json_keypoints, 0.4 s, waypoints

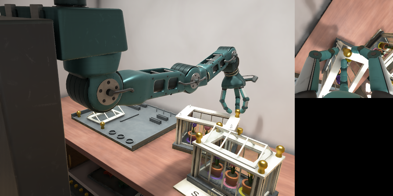R 717 -139 185, -12 -28 -95, -98 -9 15, 38, tips 0 -25 152, 27 16 153, -22 13 152. Base. Camera -274 -434 573, 74 58 -34, 62 -78 2
{"arm": {"points": [731.1, -105.0, 299.4, 745.0, -136.4, 180.8, 688.3, -141.6, 189.5], "thumb": [0.0, -24.7, 152.4], "index": [27.1, 15.7, 152.6], "middle": [-21.8, 12.6, 152.3]}, "base": [0.0, 0.0, 0.000]}

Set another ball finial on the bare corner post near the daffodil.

{"arm": {"points": [730.1, -103.7, 311.4, 742.4, -134.7, 193.0, 688.9, -139.9, 201.3], "thumb": [0.0, -25.6, 152.3], "index": [22.1, 12.6, 152.2], "middle": [-21.6, 12.6, 152.4]}}
